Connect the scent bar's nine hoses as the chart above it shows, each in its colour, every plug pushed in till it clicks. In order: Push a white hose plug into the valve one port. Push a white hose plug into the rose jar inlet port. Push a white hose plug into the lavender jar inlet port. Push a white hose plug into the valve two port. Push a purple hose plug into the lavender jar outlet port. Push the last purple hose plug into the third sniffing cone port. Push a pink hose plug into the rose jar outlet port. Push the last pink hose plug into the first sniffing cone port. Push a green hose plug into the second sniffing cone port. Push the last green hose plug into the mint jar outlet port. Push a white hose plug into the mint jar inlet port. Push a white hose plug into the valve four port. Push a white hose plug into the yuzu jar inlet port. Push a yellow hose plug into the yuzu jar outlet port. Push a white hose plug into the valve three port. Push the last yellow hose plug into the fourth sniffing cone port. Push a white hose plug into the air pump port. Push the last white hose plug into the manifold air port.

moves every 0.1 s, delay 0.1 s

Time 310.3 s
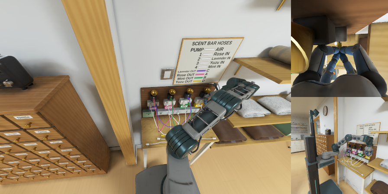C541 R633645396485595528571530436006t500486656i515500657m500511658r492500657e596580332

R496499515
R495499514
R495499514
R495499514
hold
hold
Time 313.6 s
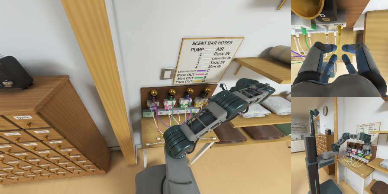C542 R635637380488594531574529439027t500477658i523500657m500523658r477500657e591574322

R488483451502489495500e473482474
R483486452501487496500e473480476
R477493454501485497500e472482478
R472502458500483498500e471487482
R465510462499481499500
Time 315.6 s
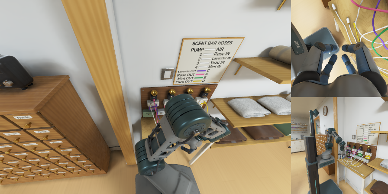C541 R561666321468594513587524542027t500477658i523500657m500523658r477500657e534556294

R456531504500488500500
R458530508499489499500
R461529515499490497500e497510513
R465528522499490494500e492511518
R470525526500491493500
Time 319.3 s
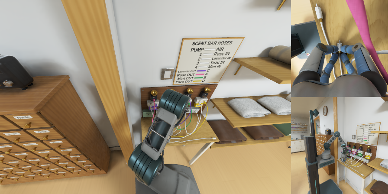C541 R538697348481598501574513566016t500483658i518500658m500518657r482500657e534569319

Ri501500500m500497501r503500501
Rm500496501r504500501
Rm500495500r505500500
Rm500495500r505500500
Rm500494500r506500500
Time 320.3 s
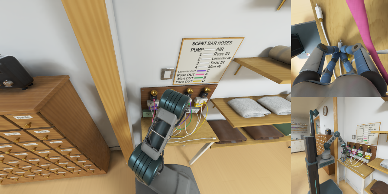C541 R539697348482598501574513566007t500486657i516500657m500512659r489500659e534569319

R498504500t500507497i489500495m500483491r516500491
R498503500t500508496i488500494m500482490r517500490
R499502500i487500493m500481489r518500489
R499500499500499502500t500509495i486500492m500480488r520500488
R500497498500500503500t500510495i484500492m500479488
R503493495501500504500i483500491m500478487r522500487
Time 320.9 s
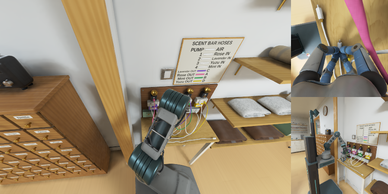C541 R538697347480598501573515567006t500486657i516500657m500512659r489500659e534569319

R505491491501501506500t500511494i482500490m500477486r523500486
R505491487500501507500t500512493i481500489m500475485r524500485
R505492486500501506500t500513493i480500488m500474484r525500484
R504494488500501505500t500514492i479500487m500473483r526500483
R502497491500500504500i478500487m500472482r527500482
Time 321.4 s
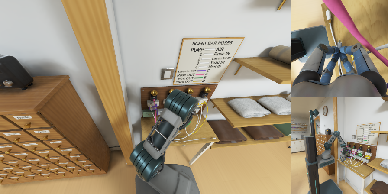C541 R540693342470595503572521566006t500486657i516500657m500511659r490500659e539567315

R501499495t500515491i477500486m500471481r528500481
R501500498500500501500t500516491i476500485r529500480
hold
hold
hold
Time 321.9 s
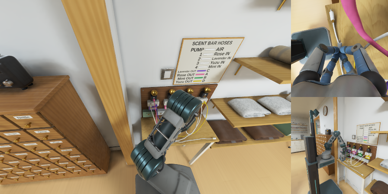C541 R541692340467594503572523566006t500486657i516500657m500511659r490500659e541566314

R503498495500501501500t500518489i472500482m500467477r532500477
R507495489500503502500t500519488i471500480m500465475r534500475
R514491481500506503500t500520487i470500479m500465474r535500473
R521488476500509503500i469500478m500464473
R528485474500512503500
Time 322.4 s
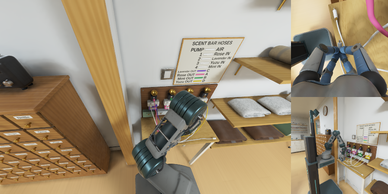C541 R545689334465593505575525561005t500486656i516500657m500511658r490500659e543565310

R532483476500515502500t500522486i467500476m500462471r538500470
R534483482500517501500t500523485i466500475m500461470r538500469
R535483487500519500500i465500474m500461469r539500468
R536483490499520499500t500524484i464500473m500460468r540500467
R535483491499520499500t500525484i463500472m500459467r541500466e505491496
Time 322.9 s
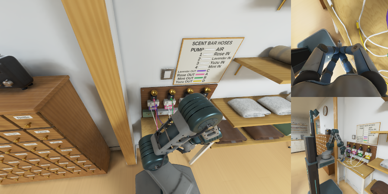C541 R562680325466593516589526536005t500486656i515500657m500510658r490500659e547560301

R534482491499519499500t500523485i465500474m500461469r539500468e506490499
R534482492499519499500t500520488i469500479m500465474r535500473
R533482495499520499500
R533481500500520500500
R533478508501519501500t500523485i465500474m500461469r539500468
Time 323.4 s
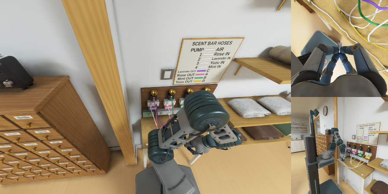C541 R581671321476594526597525501005t500486656i515500657m500510658r490500659e550557299

R532476515502519501500t500526482i462500470m500458464r543500463
R531475521503520501500t500529480i459500466m500455460r546500458
R531474525503520501500
R531473526504519502500m500456460
R529473527504519501500
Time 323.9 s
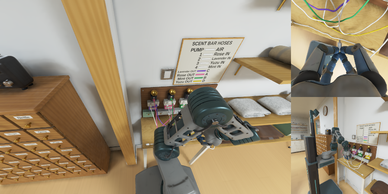C541 R598657331485592536591528468004t500486656i515500657m500509658r490500659e552555301

R528475529504518501500
R525478533504516500500
R520483539503513500500
R514489546502509500500
R507495552501505500500
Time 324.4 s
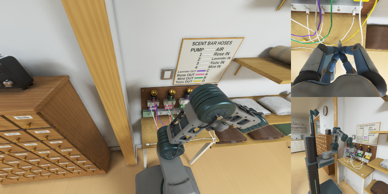C541 R611646350494590543578531445003t500486656i515500657m500509658r490500659e556554305

R503501554500502499500
R500507549499500500500
R499513541
R498521529501500502500
R497527520501499503500
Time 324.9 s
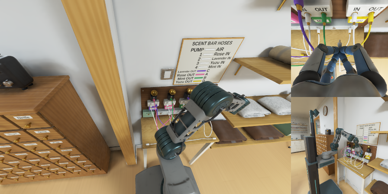C542 R612649374494590542576531443003t500486656i515500657m500509657r490500659e561558314

R497532513501499503500
R497533510501499504500e518515510
R495532508501499505500e517517509
R494529508500499505500
R492527507499498506500
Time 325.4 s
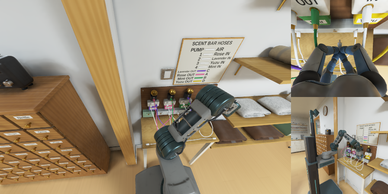C541 R610665381486589543574538445003t500486656i515500657m500509657r490500659e571565320

R490526507499497507500t500527482i461500469m500459465r543500462
R490523506498497507500t500522486i467500477m500465473r537500471
R491519505498498506500t500521487i469500479m500467475r535500473
R494512504499499504500
R496507502500499503500
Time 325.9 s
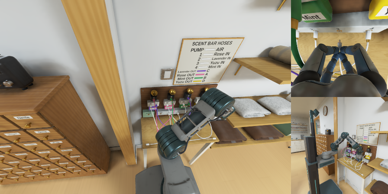C542 R605677384474588540571545446003t500486656i515500657m500509657r490500659e580573326

R498503501
hold
hold
hold
hold
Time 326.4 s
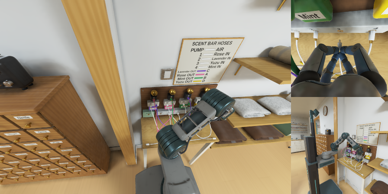C541 R604678385472588540571546447003t500486656i515500657m500509657r490500659e582575327

hold
R500499502498500500500
R499498504495500500500
R499497508492500499500
R499496510490499499500
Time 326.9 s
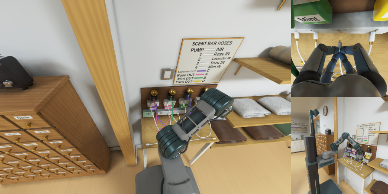C541 R604678386472589535571544445003t500486656i515500657m500509657r490500659e582575328

R500496511490499499500
R500497511492500499500
R499498509495500499500
R498499507t500523485i465500475m500463471r539500468
R499499506501500500500i466500475m500464471r539500469
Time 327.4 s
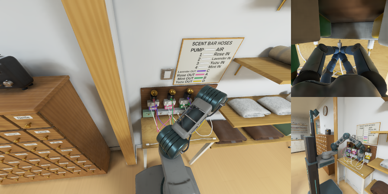C541 R603677390474594523572535440003t500486656i515500657m500509657r490500659e580576334

R500499504503500500500t500521487i469500479m500467475r536500473
R500499502503500500500
R500500502503500500500t500523485i465500475m500463471r539500468
Rt500526482i462500470m500460466r543500463
R500499502t500529480i459500466m500457461r546500458
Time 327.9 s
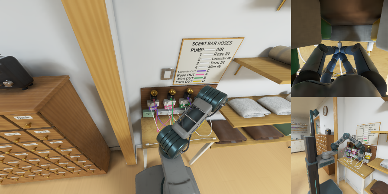C541 R603677392474593526572537441003t500486656i515500657m500508657r490500659e580576334

hold
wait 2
R499498504
R499497506
R498497509
R498497512501499500500
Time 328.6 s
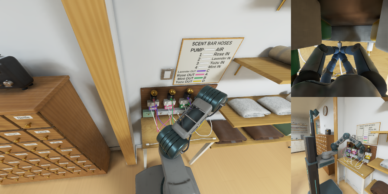C541 R603676392473593526572537441003t500486656i515500657m500508657r490500659e580576335

R497498514
R497498515
R496498515
hold
hold
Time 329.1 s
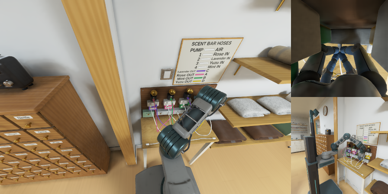C541 R603676394473593525571537440003t500486656i515500657m500508657r490500659e580577336

hold
hold
hold
R497499508
R498499504
R500500500
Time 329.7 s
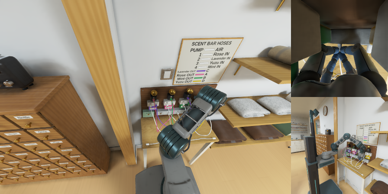C541 R603676394473593525571537440003t500486656i515500657m500508657r490500659e580577336

R500500498
R500500497
hold
R500499498
hold
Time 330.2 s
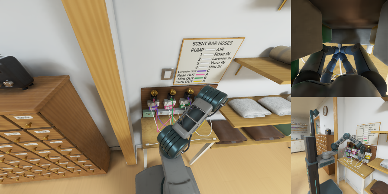C542 R603676393473593526572537441003t500486656i515500657m500508657r490500659e580576335

R501499497
Rt500526482i462500470m500461466r542500463
R501500497t500513491i478500485m500480484r523500481
Rt500497499i499500498m500505498r497500496
R501499497t500491501i507500501m500514501r488500499
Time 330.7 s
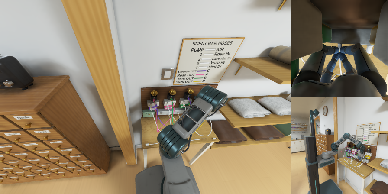C542 R603676393473593526572537442003t500486656i515500657m500509657r490500659e581576335

Rt500490502i509500502m500516502r487500500
R500500499t500493502i509500502m500514502r488500501
Rt500498501i504500501m500505501r495500501
Ri501500500m500499500r499500500
R500499499t500501500i499500500m500498500r501500500
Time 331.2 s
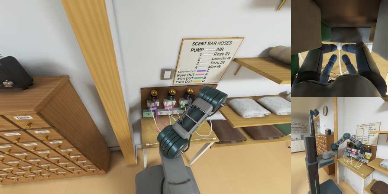C541 R603676393473593526572537442029t500476658i524500658m500525658r476500658e581576335

R500498497
R501495494r501500500
R503492489
R505488482501500499500
R505485475501500498500
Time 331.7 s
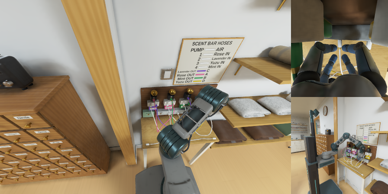C542 R604674390473593526572537442027t500477658i523500658m500523658r477500658e580574333

R506478473501501496500
R507471475502501495500
R507461480503501493500
R508452486504502491500
R507448488505501491500
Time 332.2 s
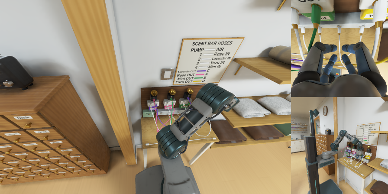C541 R608661378482593530574534442026t500477658i523500658m500523658r477500658e571564322

R507449487504499492500
R507455479503496493500
R505463469501493496500
R502471460499489498500
R501478455497485499500
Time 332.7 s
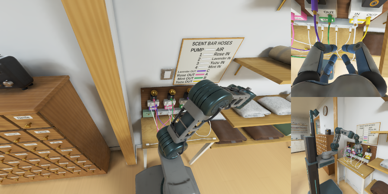C541 R611636368494593537581526447026t500477658i523500658m500523658r477500658e559555312

R497487453497483500500
R491497455497482500500
R484507459498481500500
R478515463498480501500e489501494
R475520465498479501500e487503494
